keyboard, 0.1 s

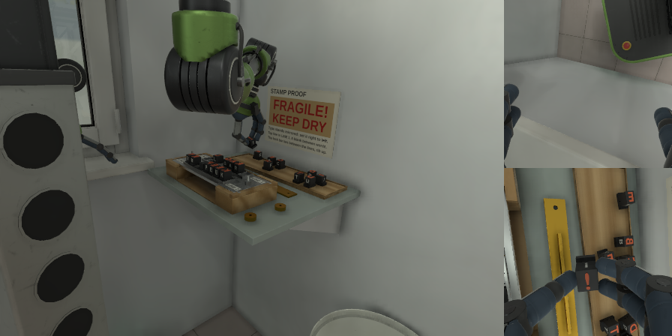R 3 184 852, 16 88 44, 69 -42 59, 17, tips 0 -18 145, 12 16 147, -12 16 146. L -418 257 696, 24 94 25, -65 34 -67, 126, tips 0 75 145, 12 -74 147, -12 -74 147. Base. Camera 309, 1 31 95, 100 -4 0

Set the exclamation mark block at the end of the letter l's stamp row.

R> a10 k2 e7 j3 x15
